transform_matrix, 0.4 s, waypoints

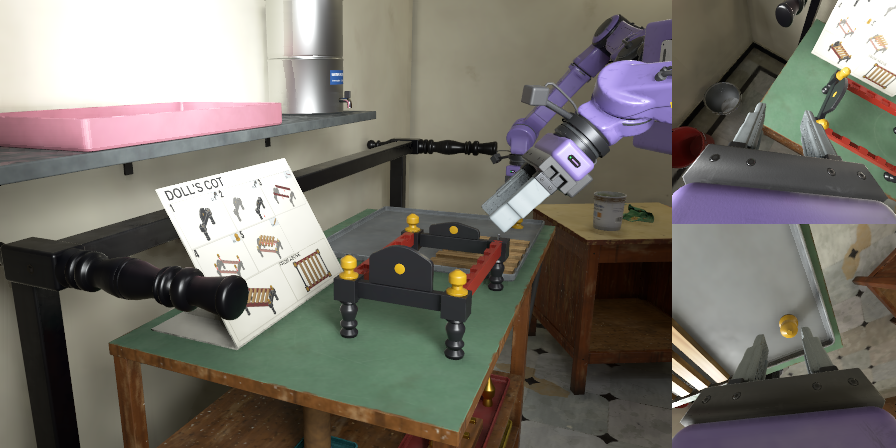R 177 -642 832, 0 0 -100, -70 -72 -1, 48. L 542 258 1028, 70 -10 -71, -14 -99 0, 50. Base. Camera 793 993 1204, -5 -97 -25, -100 5 -1
right matrix: 0.716 -0.698 0.004 0.177 -0.698 -0.716 0.004 -0.642 0.000 -0.006 -1.000 0.832; gripper: 0.048
left matrix: 0.702 -0.138 0.698 0.542 -0.097 -0.990 -0.099 0.258 0.705 0.002 -0.709 1.028; gripper: 0.050
base: 0.000 0.000 0.000

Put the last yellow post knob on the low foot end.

right matrix: 0.741 -0.671 -0.003 0.171 -0.671 -0.741 -0.001 -0.648 -0.001 0.003 -1.000 0.824
left matrix: 0.702 -0.138 0.698 0.542 -0.096 -0.990 -0.099 0.259 0.705 0.002 -0.709 1.027
